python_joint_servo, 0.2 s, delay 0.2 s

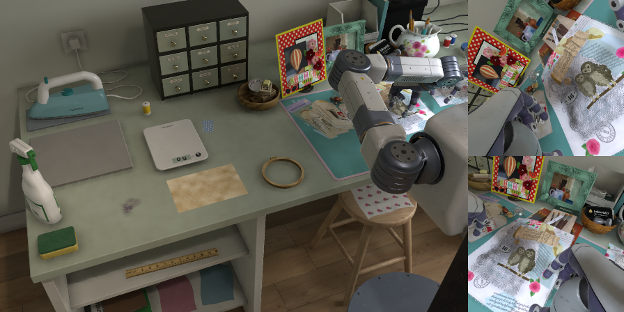R joints 76 85 -80 118 -82 44 -156, 475 -282 389, -10 43 -90, 97 23 0, 26, tips 15 18 124, 15 75 125, 6 44 74, -10 40 66, -22 39 60. L joints 98 -8 -98 94 65 -104 98, 464 -106 388, -3 28 -96, -100 -9 0, 30, tips 15 -16 125, 15 -78 125, 6 -44 74, -10 -40 66, -22 -39 60. Torso joints 532. Base. Camera -548 853 1344, 69 -26 -67, -35 -94 -1
right.servo_j([1.333, 1.484, -1.403, 2.066, -1.438, 0.766, -2.714])
right.gripper.move(0.026)
right.move_thumb(0.015, 0.018, 0.124)
right.move_index(0.015, 0.075, 0.125)
right.move_middle(0.006, 0.044, 0.074)
right.move_ring(-0.010, 0.040, 0.066)
right.move_little(-0.022, 0.039, 0.060)
left.servo_j([1.715, -0.133, -1.702, 1.638, 1.139, -1.820, 1.719])
left.gripper.move(0.030)
left.move_thumb(0.015, -0.016, 0.125)
left.move_index(0.015, -0.078, 0.125)
left.move_middle(0.006, -0.044, 0.074)
left.move_ring(-0.010, -0.040, 0.066)
left.move_little(-0.022, -0.039, 0.060)
torso.move(0.532)
base.move(0.000, 0.000, 0.000)

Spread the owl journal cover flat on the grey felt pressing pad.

right.servo_j([1.314, 1.478, -1.414, 2.063, -1.439, 0.735, -2.729])
right.gripper.move(0.027)
right.move_thumb(0.015, 0.018, 0.125)
right.move_middle(0.007, 0.044, 0.074)
right.move_ring(-0.010, 0.040, 0.065)
right.move_little(-0.021, 0.039, 0.060)
left.servo_j([1.701, -0.131, -1.717, 1.645, 1.126, -1.812, 1.731])
left.gripper.move(0.025)
left.move_thumb(0.015, -0.017, 0.125)
left.move_index(0.015, -0.075, 0.125)
left.move_middle(0.006, -0.043, 0.075)
left.move_little(-0.021, -0.039, 0.061)
